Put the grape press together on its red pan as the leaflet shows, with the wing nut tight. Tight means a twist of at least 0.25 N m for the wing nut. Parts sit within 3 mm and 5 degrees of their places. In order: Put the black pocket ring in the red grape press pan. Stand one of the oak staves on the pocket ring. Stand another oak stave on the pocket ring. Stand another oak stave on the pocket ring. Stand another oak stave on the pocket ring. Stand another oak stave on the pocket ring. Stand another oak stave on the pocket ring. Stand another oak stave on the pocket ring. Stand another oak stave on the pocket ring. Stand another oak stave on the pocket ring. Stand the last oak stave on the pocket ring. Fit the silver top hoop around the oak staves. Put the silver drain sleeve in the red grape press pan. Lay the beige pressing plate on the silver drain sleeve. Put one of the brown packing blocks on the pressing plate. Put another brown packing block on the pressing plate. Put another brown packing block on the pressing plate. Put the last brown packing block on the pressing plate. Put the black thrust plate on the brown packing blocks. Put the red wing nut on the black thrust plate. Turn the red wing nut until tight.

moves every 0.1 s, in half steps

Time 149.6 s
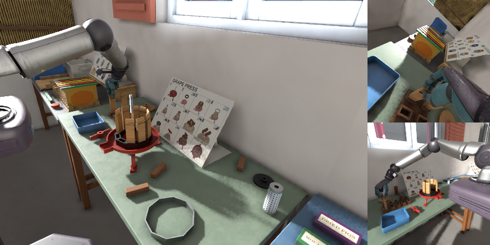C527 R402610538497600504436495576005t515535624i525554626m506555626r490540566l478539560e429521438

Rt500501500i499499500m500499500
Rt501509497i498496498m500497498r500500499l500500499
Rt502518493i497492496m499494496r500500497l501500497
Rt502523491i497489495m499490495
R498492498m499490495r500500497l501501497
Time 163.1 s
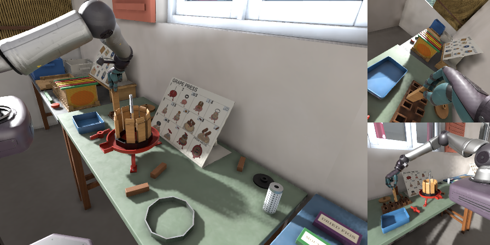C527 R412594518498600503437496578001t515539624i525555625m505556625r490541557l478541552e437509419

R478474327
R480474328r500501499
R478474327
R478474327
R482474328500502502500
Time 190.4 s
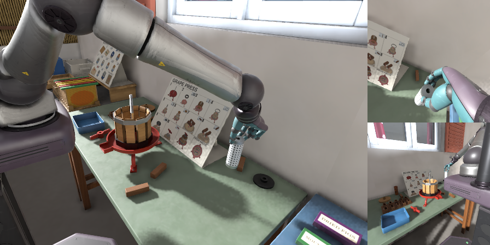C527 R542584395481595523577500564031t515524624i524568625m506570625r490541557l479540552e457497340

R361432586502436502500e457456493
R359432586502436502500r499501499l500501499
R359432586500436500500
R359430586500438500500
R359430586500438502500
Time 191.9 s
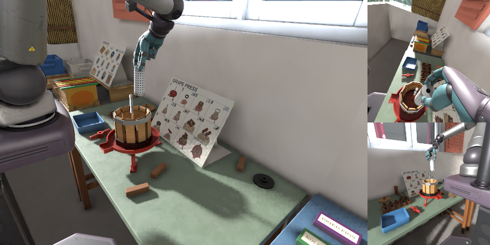C527 R459544445472595488460500592031t515524624i524568625m506570625r490542556l478542551e442475355

R435498537500472500500
R462526523500484500500
R484530509
R493520503
hold
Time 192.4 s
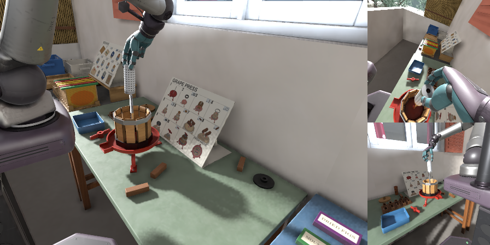C527 R450546450474595484449501586031t515524624i524568625m506570625r490542556l478542551e446476359

hold
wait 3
R500500498
hold
hold
R497504495503500497500
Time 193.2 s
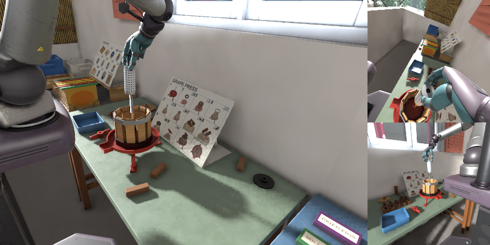C527 R450547450474595484449501586031t515524624i524568625m506570625r490542556l478542551e446476359

R495506493506500493500
R495506493506498491500
hold
hold
R500498500500500500500
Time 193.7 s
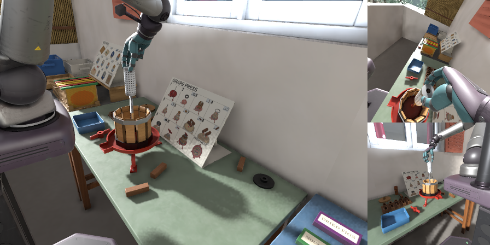C527 R450548449478597486449500586031t515524624i524568625m506570625r490542556l478542551e444475357

hold
hold
hold
R498500498500500498500
hold
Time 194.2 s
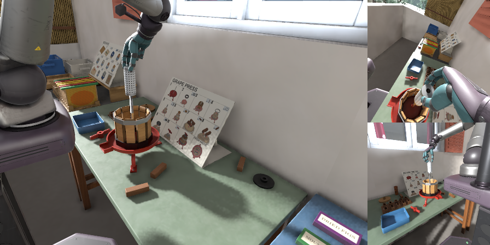C527 R450548450478597486449500586031t515524624i524568625m506570625r490542556l478542551e444475357

R498502500
R498504500
R498508500
R498510500
R498514500
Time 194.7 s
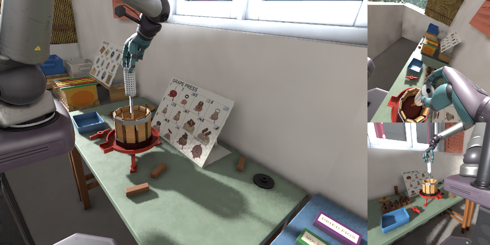C527 R450549450478597487449500586030t515524624i524568625m506570625r490542556l478542551e444475357

R500498500
hold
hold
hold
hold
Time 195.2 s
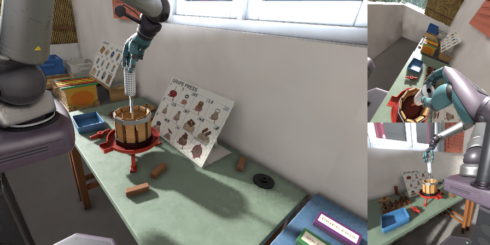C527 R450548450478597486449501586030t515524624i524567625m506570625r490542556l478542551e444475357

hold
R498494498
R498490498
R498490498
R498492500
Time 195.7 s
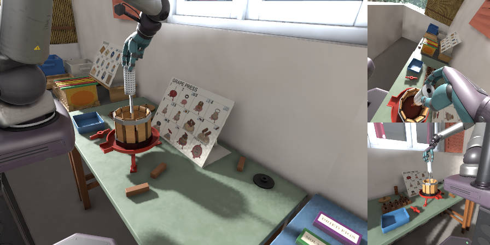C527 R450547449479597487449501586030t515524624i524567625m506570625r490542556l478542551e444475357

hold
hold
hold
R498502498505500497500
R498506498507500495500
hold
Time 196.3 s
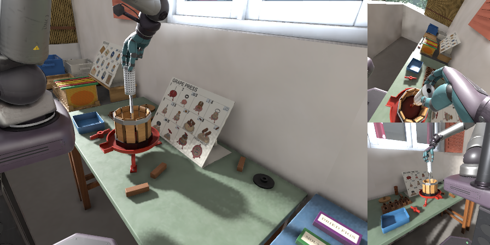C527 R450548449480597489449499586030t515524624i524567625m506570625r490542556l478542551e443475356

R498502498503500497500
hold
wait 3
R498500500
R498500500500500498500
R498502500
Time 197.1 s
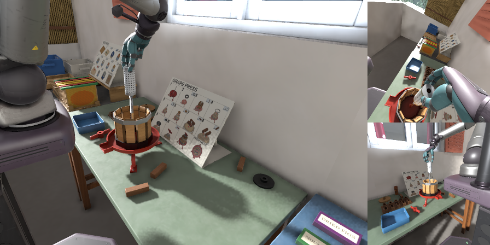C527 R450548449481598489449499586030t515524624i524567625m506570625r490542556l478542551e442475356

R498504500
R500506500
R500510500
R500512500
R498514498
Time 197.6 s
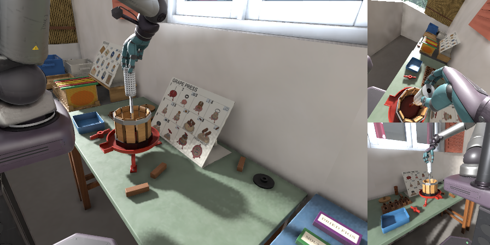C527 R450549449482598490449500586030t515524624i524567625m506570625r490542556l478542551e443475356

R498498498
hold
hold
R500496500
hold
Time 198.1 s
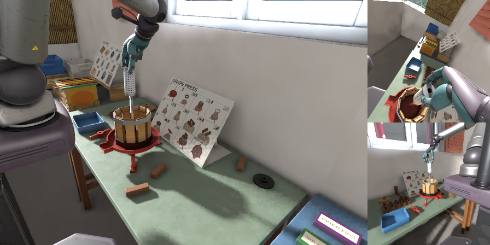C527 R450549449482598489449500586030t515524624i524567625m506570625r490542556l478542551e442475356

hold
R498492500
R498488498
hold
hold
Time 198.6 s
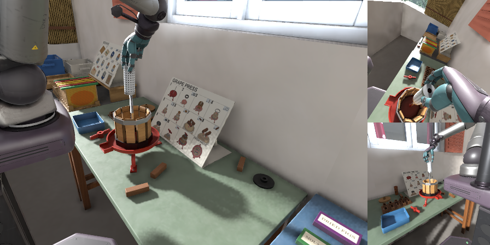C527 R450548449482598489449500586030t515524624i524567625m506570625r490542556l478542551e442474355

R500496500
hold
hold
hold
R498502498503500497500
R497506497506500493500
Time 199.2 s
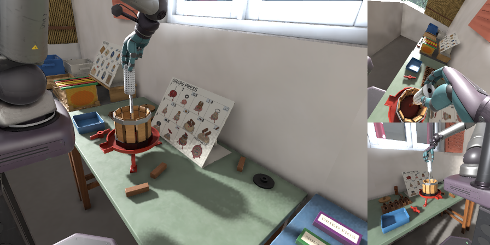C527 R450548449482598490449500586030t515524624i524567625m506570625r490542556l478542551e442474355

hold
hold
hold
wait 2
R500500500500500498500
hold
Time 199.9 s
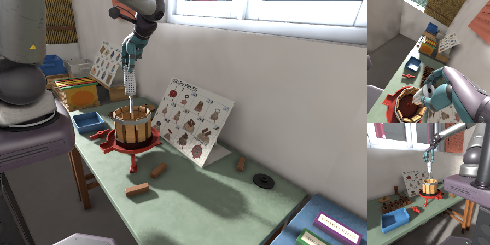C527 R450548449485599492449499586030t515524624i524567625m506570625r490542556l478542551e440474354

R498502498
R498506498
R498510498
R500512500
R500512500
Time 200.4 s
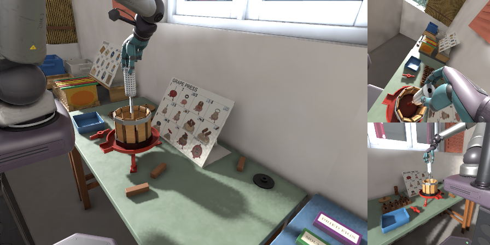C527 R450550449485599492449499586030t515524624i524567625m506570625r490542556l478542551e441474354

R500498500
hold
Rt499512497i498497499m501493498r500501500
hold
hold
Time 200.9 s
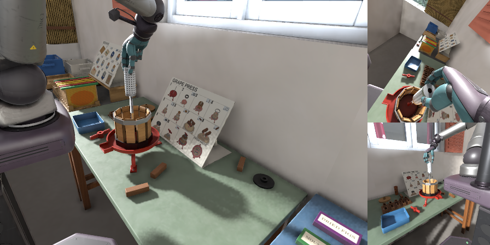C527 R450550449486599492449500586030t514524624i523567625m507570625r490543556l478542551e441474354

hold
R498494500
R498488500
hold
hold
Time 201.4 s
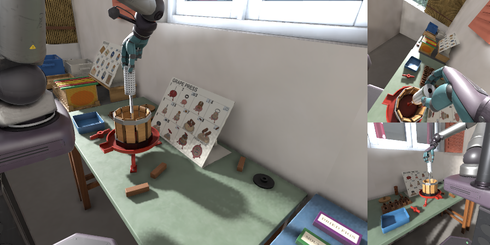C527 R450548449486599492449499586030t514524624i523567625m507570625r490543556l478542551e440474354

hold
R500498498
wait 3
R498500500505500497500
R496502499509500496500t502512498i500497500
R496502499509500496500
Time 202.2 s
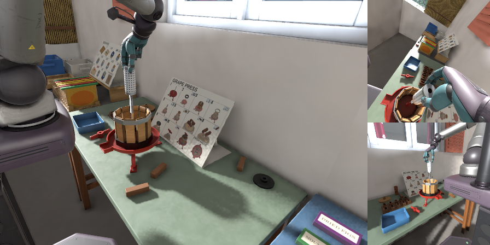C527 R449549449487599495449498586030t515524624i523567625m507571625r490543556l478542551e440474353

R497500497507500497500
hold
hold
hold
hold
R500500500
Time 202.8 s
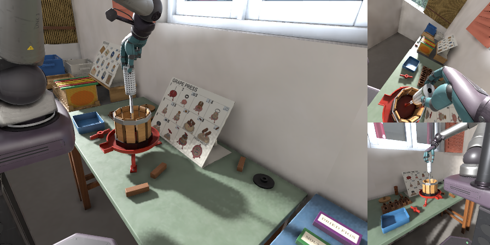C527 R449549449488599497449497586030t515524625i523567626m507571625r490543556l478542551e439474352

R500502500500500502500
R502504500
hold
R500506498
R498508498
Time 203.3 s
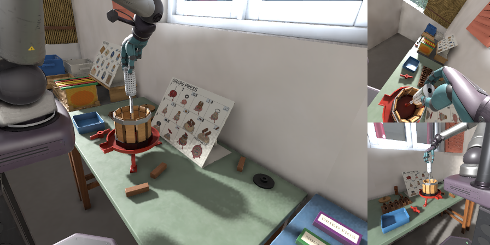C527 R450549449487599496449496586030t515524625i523567626m507571625r490543556l478542551e440475352

R498512498
R498512500
R500510500t499512497m499493497
R500506500
hold
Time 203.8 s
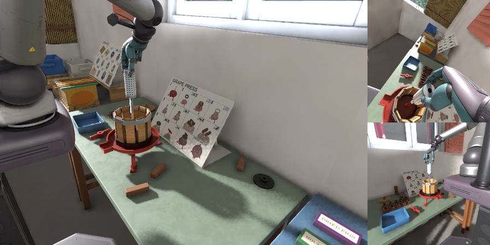C527 R449552449487599496449496586030t515524624i523567626m506571625r490543556l478542551e441475352

hold
hold
R498528500
R498556500498500500500
R498584500
R500596498
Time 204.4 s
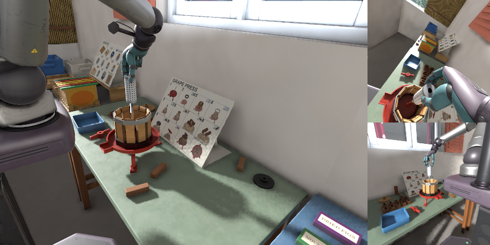C527 R449559449487599496449497586030t514524624i523567626m506571625r490543556l478542551e445477353

R500602498
R498604498
R498602500
R498602500
R500602500
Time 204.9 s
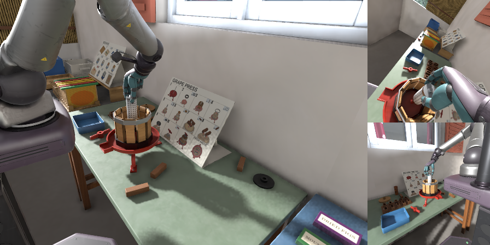C527 R449580449486599495449497586030t514524624i523567626m506571625r490543556l478542551e456485356

R498600498
R498588498
R498572498t501508498i500498499m500494498
R498550500t500503500i500499500m500498500
R500536498t500499500i500501500m500501500
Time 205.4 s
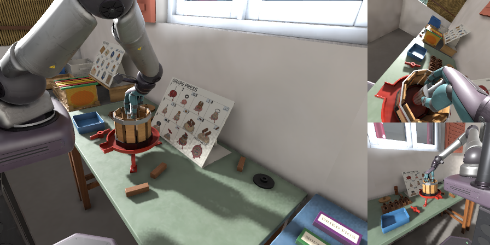C527 R449595450487599496449497586031t515523624i523567625m506570625r490543556l478542551e464493360

Rt500498500i500504500m500504500
Rt500497499i500506500m500507500
Rt500492499i500513500m500510500r500500503l500499504
Rt500491499i500510500m500506500r500499504l500499503
Rt500494500r500498507l501498506
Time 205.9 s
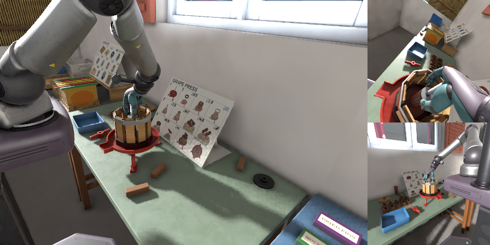C527 R449596450489599495448499586050t515514624i523578626m506580625r490542559l478541553e464492362

Rt500499500l500500503
R508510490r500500503l500500503
R508480490r500500502l500500502
R510436490r500500502
R510384494
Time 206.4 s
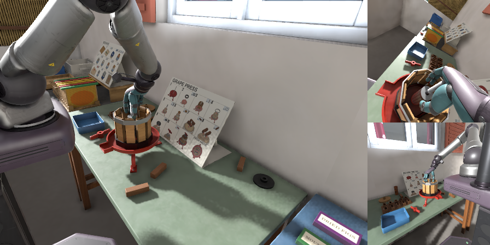C527 R450593449489599494448499586052t515513624i523580625m506580625r490541564l478540558e462490360

R504352501t500503500i500499500m500499500r500499502l501499501
R500350508501502504500t501508500i500497500m500497500r500500499l501500500
R498380526500506502500t500502500i500499500m500499500r500500501l501500501
R498424555500512502500t500506500i500496500m500497500r500500499l501500500
R495476587498518500500t500498500i500499500m500499500r500500501l500500501
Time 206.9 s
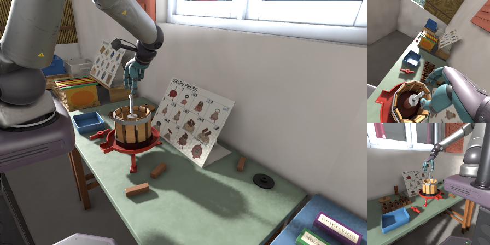C527 R451568452487599496451497587046t515518624i523578625m506578625r490540565l479539559e450480357

R495524616500524500500
R493558636500530500500
R491574645500532498500t500499500
R492580650500534498500
R492582652501534496500
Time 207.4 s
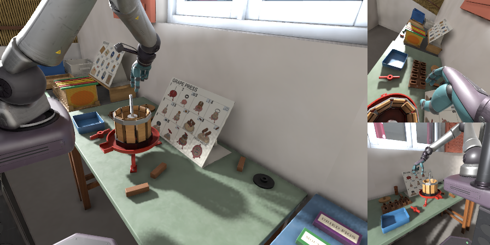C527 R450577479486599497469498595046t515516624i523577625m506577625r490541566l479539559e458482380

R492584652501534496500
R492584652501534496500
R492582652501534496500
R492582652501534496500
R492582652501534496500
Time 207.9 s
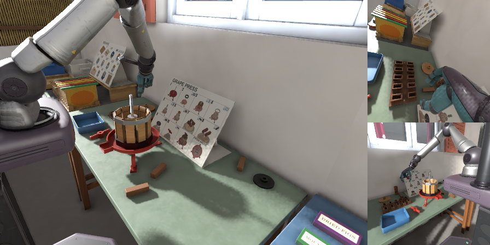C527 R449594509487599499492500600046t515516624i523577625m506577625r490541566l479539559e457489413

R492582652501534496500
R492582652501534496500
R492580652499534496500
R492580652499534496500
R492580652499534496500
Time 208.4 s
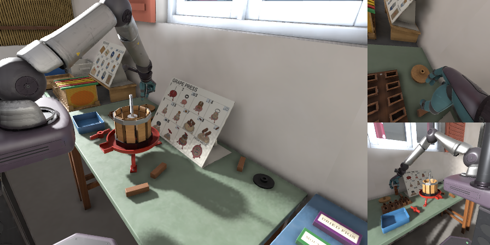C527 R448611540488599500515501599046t515516624i523577625m506577625r490541566l479539559e443504445

R491580645501532494500
R491580635501530494500
R489578606503524497500
R489576567
R493562531502508498500
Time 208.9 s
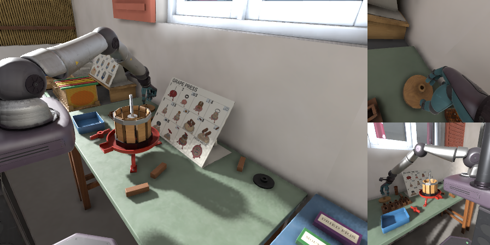C527 R446628565490599502533502594046t515516624i523577625m506577625r490541566l479539559e425530464

R498540510
hold
hold
hold
hold
hold
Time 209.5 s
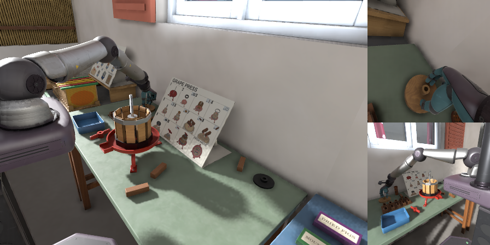C527 R446633567491600503535501594046t515516624i523577625m506577625r490541566l479539559e424536465

R500498498
R503496497
hold
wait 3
R495498503501500496500t500505500i500495500m500496500
R492500507499500494500
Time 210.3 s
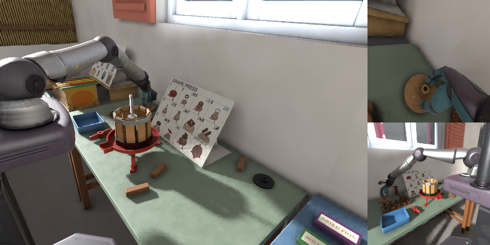C527 R446633567491600503535501594045t515517624i523576625m506576625r490541566l479539559e424536465

R492508509m500496500
R495514505t500504500m500499500
R498514502i500495500m500496500
R498508498t500503500i500495500m500496500
Rt500503500i500495500m500496500
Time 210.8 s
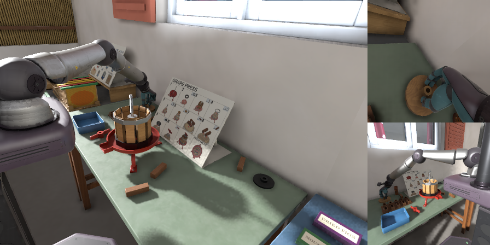C527 R445635568493600502535500594032t515523624i523569625m506570625r490541566l479539559e422539466

Rt500504500i500495500m500496500
Ri500495500m500496500
Rt500504500i500495500m500496500
Rt500504500i500494500m500496500
Rt500504500i500500499m500496500
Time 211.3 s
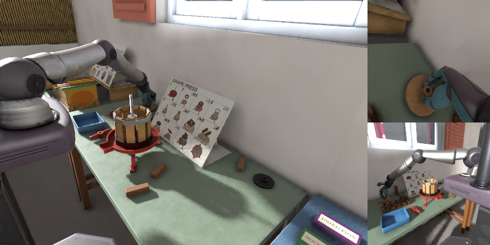C527 R445635568493600502535500594021t515527624i524563626m506565625r490541566l479539559e422539466

Rt500499500i500500499m500496500
Rm500496500
Rt500505499i500495500m500499500
Rt501511498i499494499m500499499r500500497l500500498
Rt500508498i500496499m500500499
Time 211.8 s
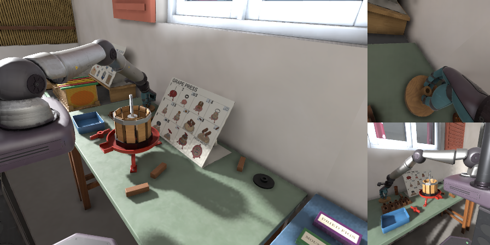C527 R445635568493600502535500594019t515528624i524562626m506562625r490541565l478539559e422539466

R500492498t500508498i499496499m500499499r500500497l501500497
R500466498t501508498i499495499m500498499r500500497
R501430494i499494499m500497499l501501498
R504390482502496500500r500500497l501501498
R510364465500492500500t502509498r500500497l500500498
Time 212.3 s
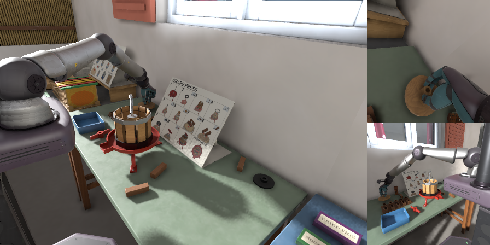C527 R446627568493600502534500594019t515529624i524562626m506562625r490541561l479540555e422531465

R520358437500484500500t502510498i499493498m500496499l500500498
R529366412500478500500t502511497m500496498r500501497l500500498
R537386385500470500500i498492497l500501498
R541404366500466500500r500501498l500501498
R544418354498462500500r500501498
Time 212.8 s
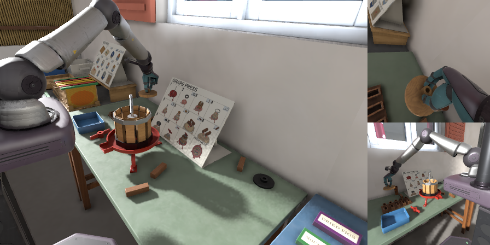C527 R452602550494600502520499598018t515529624i524562626m506562624r490541557l478541552e434503450

R545426350498462500500
R539428347500460502500
R533430346500460502500
R526430342500458502500
R518430342500458500500
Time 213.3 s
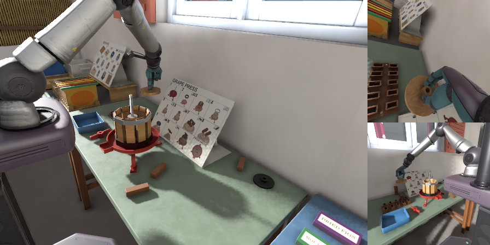C527 R459588520494600500493500600018t515529624i523562625m506562624r490542556l478541551e452488420

R508430342500458502500
R499430342500460502500
R489432342498460502500
R481432342498460502500
R473434343498460502500
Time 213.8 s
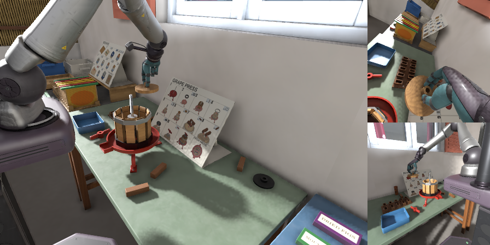C527 R459574489494600498466500594018t515529624i523562625m506562624r490542556l478541551e455479391

R466434343500460502500
R464434347500460502500
R464438353500462502500m500498500r499501500l500501499
R468450372498468502500
R473470396498474502500
